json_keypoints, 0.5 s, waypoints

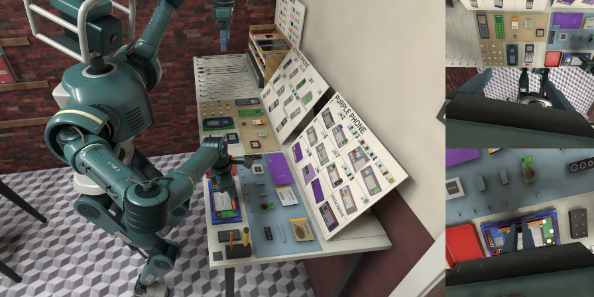R 438 -136 46, 24 5 -97, 22 -98 0, 11. L 381 263 401, 0 0 -100, 0 -100 0, 110. Base. Camera 488 -760 776, -9 75 -65, 99 11 -2
{"right": {"points": [409.1, -142.1, 162.2, 434.3, -120.7, 45.9, 440.9, -150.7, 45.8]}, "left": {"points": [381.4, 263.2, 520.7, 381.4, 198.1, 400.7, 381.4, 328.1, 400.6]}, "base": [0.0, 0.0, 0.000]}

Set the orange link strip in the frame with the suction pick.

{"right": {"points": [409.0, -142.2, 153.2, 435.4, -126.0, 36.8, 439.7, -145.6, 36.8]}, "left": {"points": [381.4, 263.4, 520.4, 381.4, 198.3, 400.4, 381.4, 328.3, 400.3]}, "base": [0.1, 0.1, 0.000]}
